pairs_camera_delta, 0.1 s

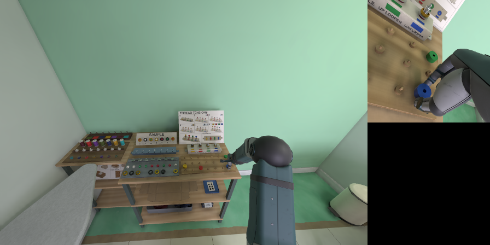R 327 314 894, 0 85 52, 27 -50 82, 13, tips 15 25 124, 16 63 125, 7 44 72. Camera 764, 0 -85 -52

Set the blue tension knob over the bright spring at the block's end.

position x=+0 y=-17 z=-8 rotation rx=+0.0 ry=+0.0 rz=+0.0 grip=-13 thumb thumb_x=+1 thumb_y=+12 thumb_z=-3 index index_x=+1 index_y=-10 index_z=-3 middle middle_x=+0 middle_y=+0 middle_z=-3
